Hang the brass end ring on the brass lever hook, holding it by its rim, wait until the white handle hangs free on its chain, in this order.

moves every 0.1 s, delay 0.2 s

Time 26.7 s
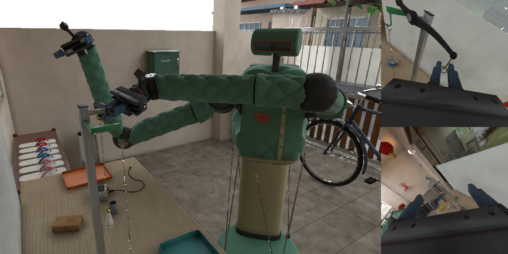C519 R394515499516509402409540489110e417628578 L437557432442524422419478554017e591541442

hold
L507498505
L515498510500500499507
L524496514501501496500
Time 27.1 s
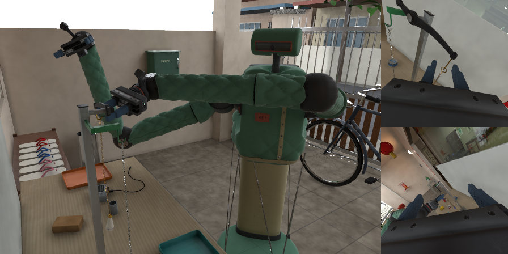C519 R394515499516509402409540489110e417628578 L437557432442524422419478554038e592540441

L530494519503503491508
L533492521504503487500e514483498
L532491521505504485505
L528492519505503485500
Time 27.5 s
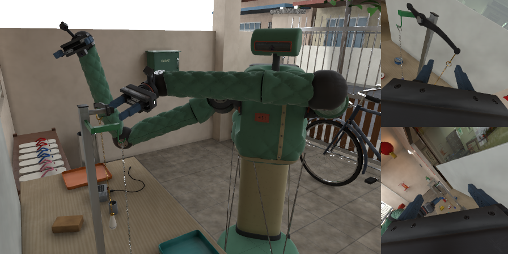C519 R394515499516509402409540489110e417628578 L447556439442531425418484556053e600535439

L524493517504503487500
L518494512503502491500
L513496508502502494500
L508497505502501496500
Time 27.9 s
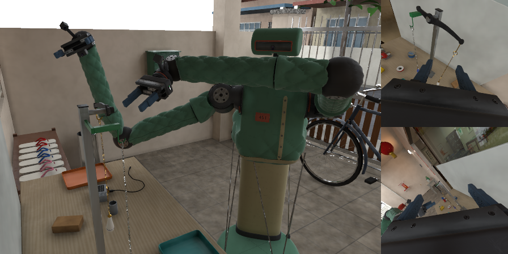C519 R394515500516509402409540489110e417628578 L458554446447546429419497559058e606528438

L504497502501500498503
hold
hold
hold
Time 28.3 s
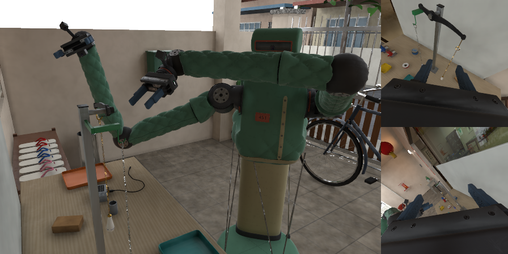C519 R394515499516509402409540489110e417628578 L461553447448550431420500560058e607527438

hold
hold
hold
hold
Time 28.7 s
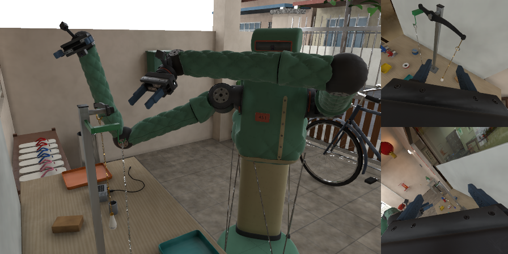C519 R394515499516509402409540489110e417628578 L461553447448550431420500560061e607527438

hold
hold
hold
hold
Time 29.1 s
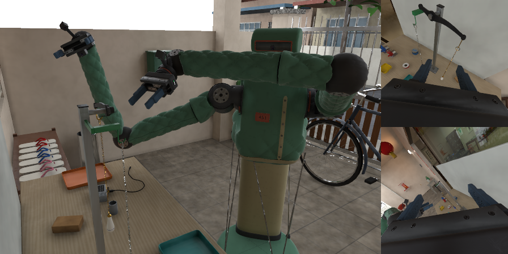C519 R394515499516509402409540489110e417628578 L461553447448550431420500560061e607527438

hold
hold
hold
hold
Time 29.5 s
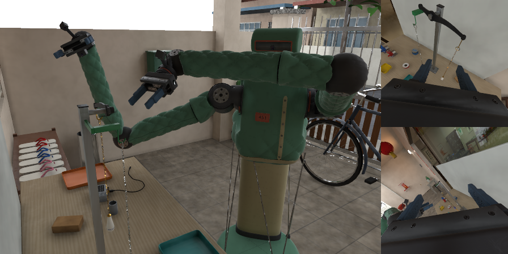C519 R394515499516509402409540489110e417628578 L461553447448550431420500560061e607527438

hold
hold
hold
hold
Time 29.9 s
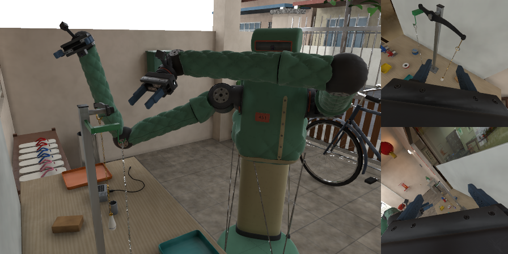C519 R394515499516509402409540489110e417628578 L461553447448550431420500560061e607527438

hold
hold
hold
hold
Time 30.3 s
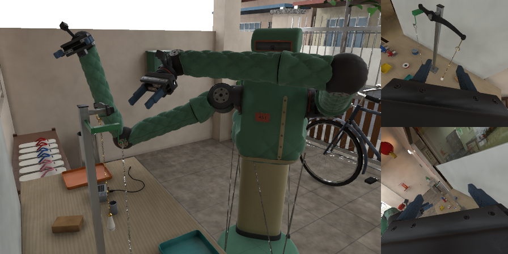C519 R394515499516509402409540489110e417628578 L461553447448550431420500560061e607527438

hold
hold
hold
hold
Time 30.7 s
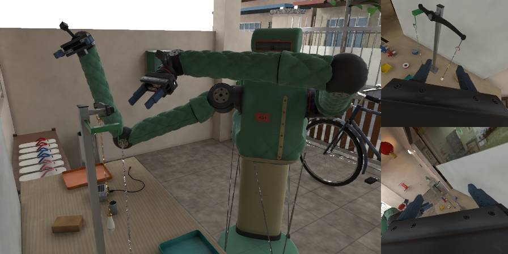C519 R394515499516509402409540489110e417628578 L461553447448550431420500560061e607527438

hold
hold
hold
hold
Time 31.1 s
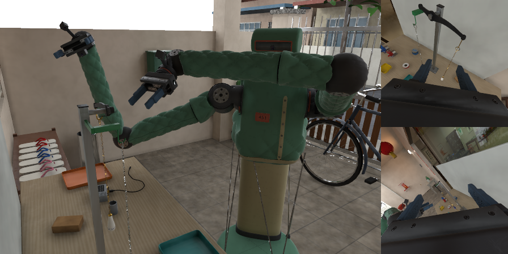C519 R394515499516509402409540489110e417628578 L461553447448550431420500560061e607527438

hold
hold
hold
hold
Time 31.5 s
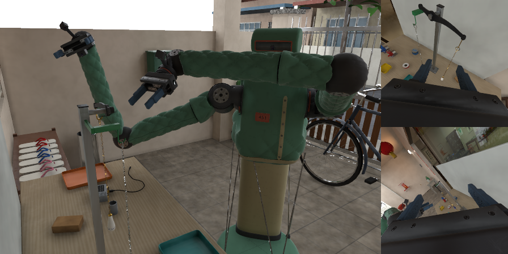C519 R394515499516509402409540489110e417628578 L461553447448550431420500560061e607527438

hold
hold
hold
hold
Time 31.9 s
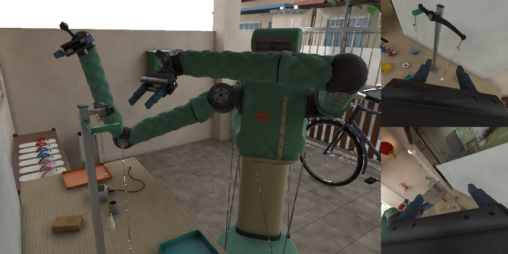C519 R394515499516509402409540489110e417628578 L461553447448550431420500560061e607527438

hold
hold
hold
hold
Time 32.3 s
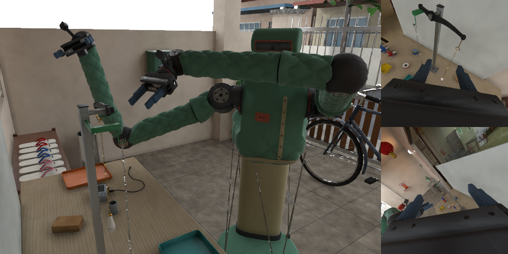C519 R394515499516509402409540489110e417628578 L461553447448550431420500560061e607527438

hold
hold
hold
hold
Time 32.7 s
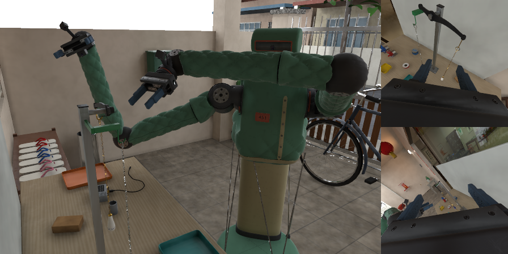C519 R394515499516509402409540489110e417628578 L461553447448550431420500560061e607527438

hold
hold
hold
hold
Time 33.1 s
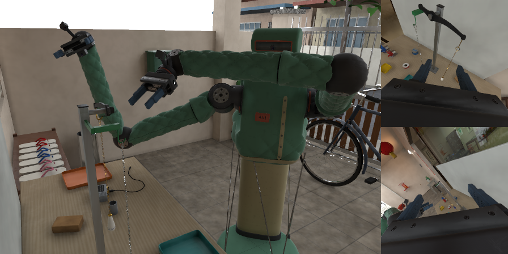C519 R394515499516509402409540489110e417628578 L461553447448550431420500560061e607527438

hold
hold
hold
hold
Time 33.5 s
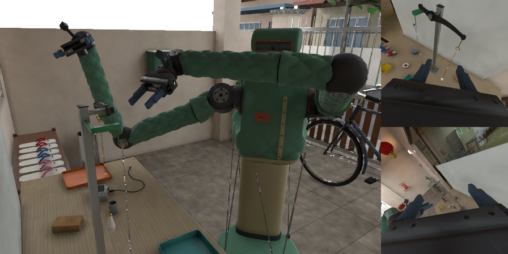C519 R394515499516509402409540489110e417628578 L461553447448550431420500560061e607527438

hold
hold
hold
hold
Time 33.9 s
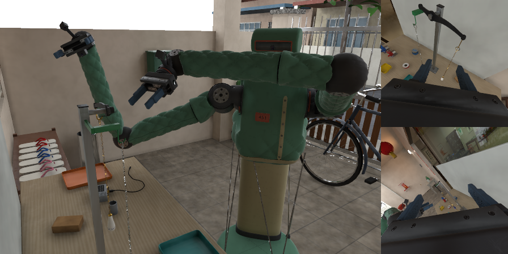C519 R394515499516509402409540489110e417628578 L461553447448550431420500560061e607527438

hold
hold
hold
hold
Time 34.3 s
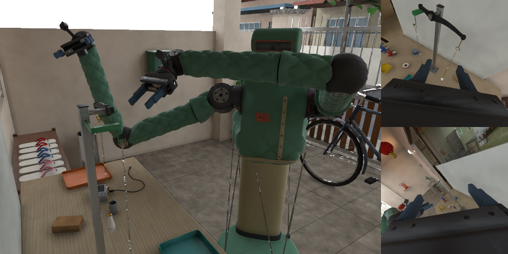C519 R394515499516509402409540489110e417628578 L461553447448550431420500560061e607527438

hold
hold
hold
hold
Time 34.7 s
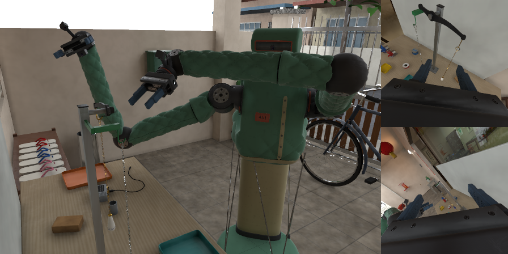C519 R394515499516509402409540489110e417628578 L461553447448550431420500560061e607527438

hold
hold
hold
hold
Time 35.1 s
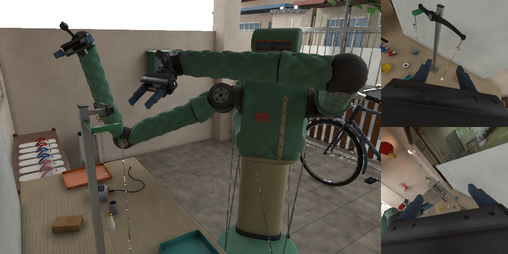C519 R394515499516509402409540489110e417628578 L461553447448550431420500560061e607527438

hold
hold
hold
hold
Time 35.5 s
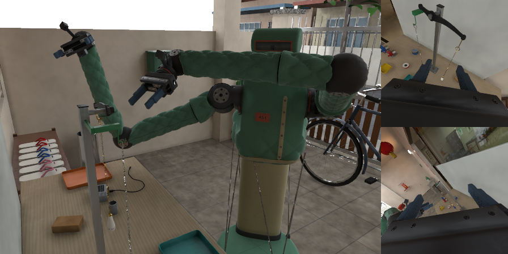C519 R394515499516509402409540489110e417628578 L461553447448550431420500560061e607527438

hold
hold
hold
hold
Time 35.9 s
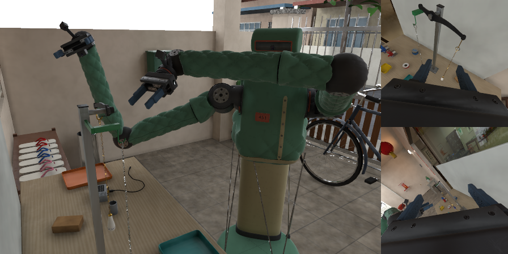C519 R394515499516509402409540489110e417628578 L461553447448550431420500560061e607527438

done
